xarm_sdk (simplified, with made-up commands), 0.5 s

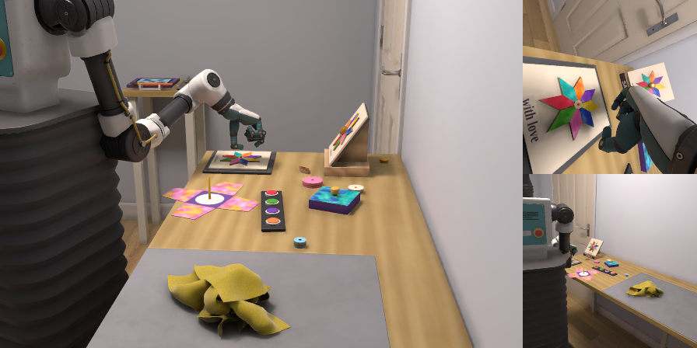R 451 -342 53, -18 -29 -94, 85 -53 0, 22, tips 16 21 106, 17 73 108, 7 43 74, -10 40 66, -21 39 59. Base. Camera -1007 -1138 568, 84 44 -33, 46 -89 -1
arm.set_servo_cartesian([451.2, -342.1, 52.9, 180.0, 19.9, 58.1])
arm.set_gripper_position(192)
arm.move_thumb(16.4, 21.3, 106.1)
arm.move_index(16.6, 72.7, 107.8)
arm.move_middle(6.6, 43.3, 74.1)
arm.move_ring(-10.2, 40.3, 66.0)
arm.move_little(-21.4, 39.4, 59.4)
base.move(0.0, 0.0, 0.0)

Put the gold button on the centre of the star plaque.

arm.set_servo_cartesian([451.6, -341.6, 53.1, 180.0, 19.9, 58.0])
arm.set_gripper_position(196)
arm.move_thumb(17.1, 21.4, 106.4)
arm.move_index(16.3, 73.4, 107.9)
arm.move_middle(6.6, 43.3, 74.2)
arm.move_little(-21.1, 39.5, 59.4)
base.move(74.2, 51.1, -5.2)
